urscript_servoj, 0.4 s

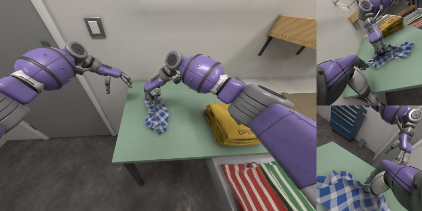R joints 105 16 -70 63 95 -72 -48, 589 26 881, 0 -3 -100, 1 100 -3, 0, tips 15 40 124, 22 52 126, 3 50 126, -13 47 121. L joints 107 39 -67 56 107 -72 -57, 647 206 916, 2 -7 -100, -37 93 -8, 96, tips 15 12 123, 21 -106 124, 4 -106 125, -12 -107 121. Torso joints 367. Base. Head 0 45. Camera 186 0 1249, 71 0 -71, 0 -100 0
servoj([1.8340, 0.2749, -1.2163, 1.1040, 1.6542, -1.2623, -0.8406]) # right
rq_move(255) # right
set_thumb([0.015, 0.040, 0.124]) # right
set_index([0.022, 0.052, 0.126]) # right
set_middle([0.003, 0.050, 0.126]) # right
set_ring([-0.013, 0.047, 0.121]) # right
servoj([1.8759, 0.6753, -1.1656, 0.9803, 1.8727, -1.2626, -1.0015]) # left
rq_move(0) # left
set_thumb([0.015, 0.012, 0.123]) # left
set_index([0.021, -0.106, 0.124]) # left
set_middle([0.004, -0.106, 0.125]) # left
set_ring([-0.012, -0.107, 0.121]) # left
set_torso([0.367])
set_base([0.000, 0.000, 0.0000])
set_head([-0.0015, 0.7839])

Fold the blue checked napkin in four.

servoj([1.8599, 0.3591, -1.1673, 1.1518, 1.6882, -1.3205, -0.8444]) # right
set_thumb([0.020, 0.074, 0.106]) # right
set_index([0.018, 0.028, 0.114]) # right
set_middle([0.005, 0.039, 0.119]) # right
set_thumb([0.015, 0.013, 0.123]) # left
set_index([0.021, -0.106, 0.125]) # left
set_base([0.000, 0.000, -0.0002])
